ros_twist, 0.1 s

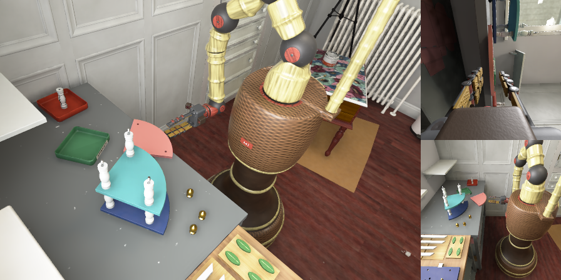R 355 -289 765, 100 -7 -1, 1 0 100, 43. Base. Camera 997 371 1628, -59 -41 -70, -67 73 14

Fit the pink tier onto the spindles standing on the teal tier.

twist: {linear: {x: 0.000, y: 0.000, z: 0.000}, angular: {x: 0.00, y: 0.00, z: 0.00}}
gripper: {position: 0.043}
cmd_vel: {linear: {x: 0.000, y: 0.000}, angular: {z: 0.00}}
